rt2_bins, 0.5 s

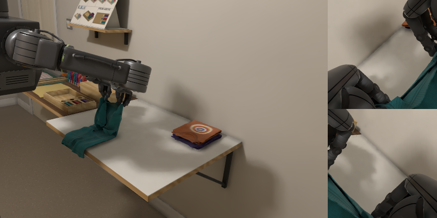R 514 -59 937, -1 14 -99, 97 23 2, 0, tips 13 31 105, 18 42 106, 4 43 106, -11 38 102, -23 40 92. L 507 57 935, 0 -13 -99, -98 21 -2, 0, tips 10 -35 104, 18 -43 106, 2 -47 104, -11 -39 102, -24 -40 92. Base. Camera -248 -1037 1385, 69 63 -35, 69 -72 7

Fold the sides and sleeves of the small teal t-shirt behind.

0 169 128 101 126 142 122 255 128 128 128 128 128 128 128 128 128 128 128 128 128 128 128 169 128 102 129 143 132 255 128 128 128 128 128 128 128 128 128 128 128 128 128 128 128 128 128 128
